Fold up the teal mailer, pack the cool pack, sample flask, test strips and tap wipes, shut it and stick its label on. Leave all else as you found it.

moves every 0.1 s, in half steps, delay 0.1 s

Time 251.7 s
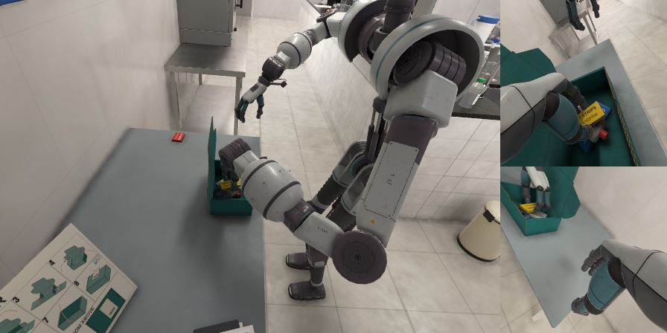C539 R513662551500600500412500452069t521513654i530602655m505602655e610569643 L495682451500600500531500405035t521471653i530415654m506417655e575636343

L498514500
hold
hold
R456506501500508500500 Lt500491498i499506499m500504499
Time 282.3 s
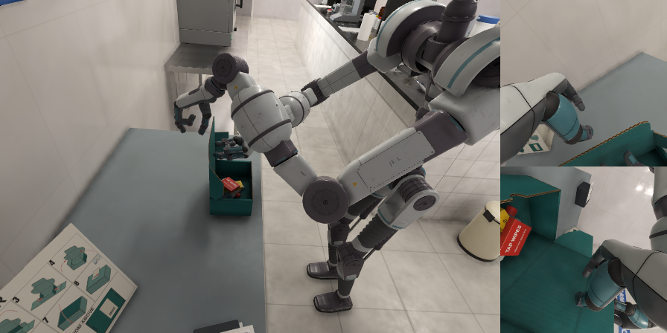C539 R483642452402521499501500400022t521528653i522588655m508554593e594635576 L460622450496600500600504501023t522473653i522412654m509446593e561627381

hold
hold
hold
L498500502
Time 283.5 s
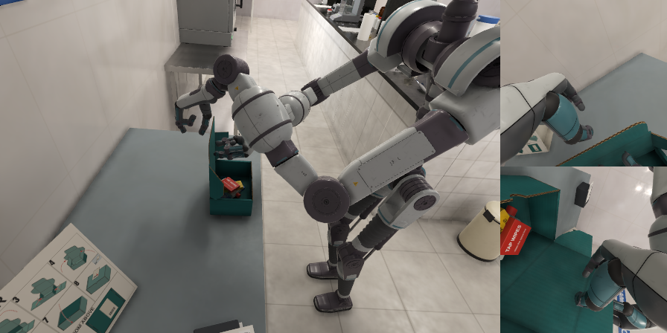C539 R483642453402521499501500400022t521528653i522588655m508554593e593635576 L461622450495600500600505501023t522472653i522412654m509446593e562628381

R494502500500500502500 L532500501
R500500500500500504500 L544498501
R506502502500500506500 L556500502e517516483
R510502502500500506500 L560506502
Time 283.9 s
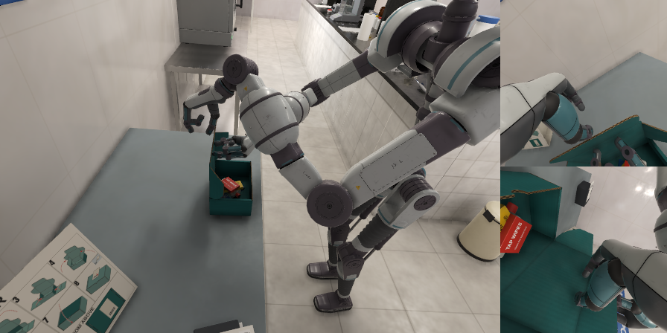C539 R482642453402520499501500400022t521528653i522588655m508554593e594636576 L468622450494600500600506502021t522471653i522412654m509446593e564630379

R510502500500500506500 L556514502
R504500500 L544518499t499504500
R498504500 L536524501
R494508500i499501500 L530530501t499508501
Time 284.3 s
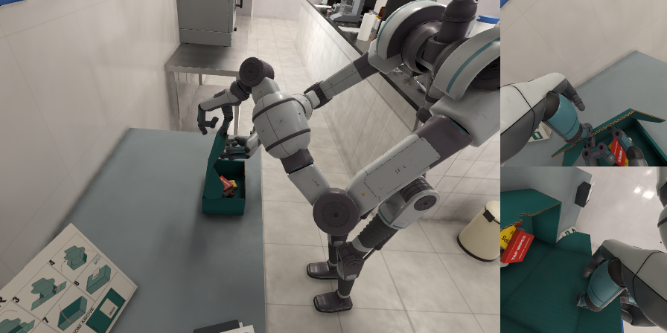C539 R485643453401516498502500400022t522528653i522588655m508554593e598638575 L479624451494600500600506502018t522467652i522412654m509446593e569635376

R494514500 L524534501t499510501
R496524500t499499500 L518538501t499511502
R496534502 L512538500t499512502
R498546502 L504538500t499512502
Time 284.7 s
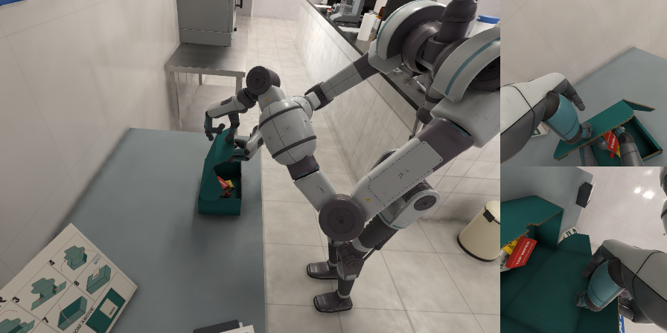C539 R484645453401516498502500400023t521528653i522588655m508554593e599640574 L484630451494600500600506502019t522468652i522412654m509446593e574639375

R506550506500500498500 L496536500500500502500
R526548513500500496500 L488534500500500502500
R547544524500500494500i500499500 L484534499498500500500
R573526534500500494500 L482530499t499503500
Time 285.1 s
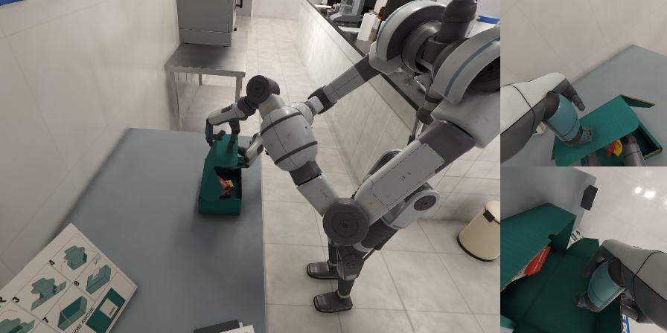C539 R486655454402517498502500400023t521528653i522589655m508554593e605643573 L483636451494600500600506502027t521476654i522412654m509446593e577641374

R587504541500500494500 L480526499500500500500t499500500
R583486537 L480524499t500498500
R563476528500500498500e539476543 L480522499t500496499
R534482515 L486516498t500494499
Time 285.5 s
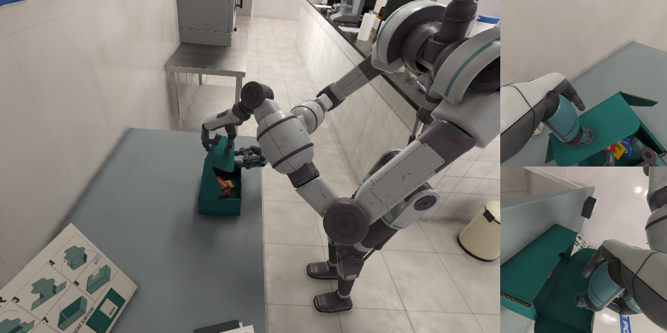C539 R503658462402521498502500400023t521527653i522588655m508554593e618641582 L480641451495600500600505502030t520479654i522412654m509446593e578642375

Lt501494499
R500502500 Lt501495500
Lt501495500
Lt500496500
